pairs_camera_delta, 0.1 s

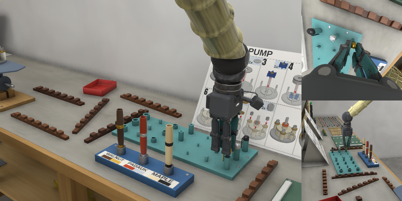R 187 113 889, 1 93 37, -61 30 -74, 15. Base. Camera 509, 0 -93 -37

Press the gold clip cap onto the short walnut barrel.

position x=-1 y=-18 z=-7 rotation rx=+0.0 ry=+0.4 rz=+0.2 grip=-15
